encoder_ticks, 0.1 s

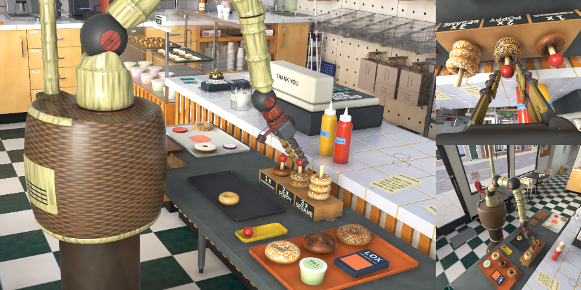R joints 17 46 28 92 4 -22 -2, 692 -212 992, 55 -20 -81, 34 94 0, 36. Torso joints 504. Base. Camera -839 -1325 1674, 67 67 -33, 71 -70 4
2244,2573,2365,3096,2094,1795,2029,36,504,0,0,2048

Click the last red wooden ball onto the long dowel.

2245,2571,2364,3098,2096,1797,2027,44,504,0,0,2048
